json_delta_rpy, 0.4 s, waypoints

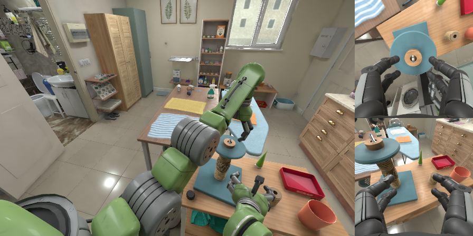R 457 -138 273, 83 -24 -50, -28 -96 0, 80, tips 18 -48 146, 18 48 146, -18 48 146, -18 -48 146. L 629 -60 367, 0 0 -100, -38 -93 0, 61, tips 19 39 146, 18 -38 147, -18 -38 147, -18 38 147. Camera 118 27 752, 79 27 -56, 33 -95 0

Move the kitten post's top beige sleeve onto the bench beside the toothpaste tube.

{"right": {"position": {"x": 0.1, "y": 0.2, "z": 0.0}, "thumb": {"thumb_x": 0.0, "thumb_y": -0.2, "thumb_z": 0.0}, "index": {"index_x": 0.0, "index_y": 0.3, "index_z": 0.0}, "middle": {"middle_x": 0.0, "middle_y": 0.4, "middle_z": 0.0}, "ring": {"ring_x": 0.0, "ring_y": -0.4, "ring_z": 0.0}}, "left": {"position": {"x": -0.4, "y": 1.1, "z": -10.3}, "grip": 0.45, "thumb": {"thumb_x": 0.0, "thumb_y": -2.0, "thumb_z": 1.0}, "index": {"index_x": 0.0, "index_y": 2.5, "index_z": 0.0}, "middle": {"middle_x": 0.0, "middle_y": 2.5, "middle_z": 0.0}, "ring": {"ring_x": 0.0, "ring_y": -2.5, "ring_z": 0.0}}}
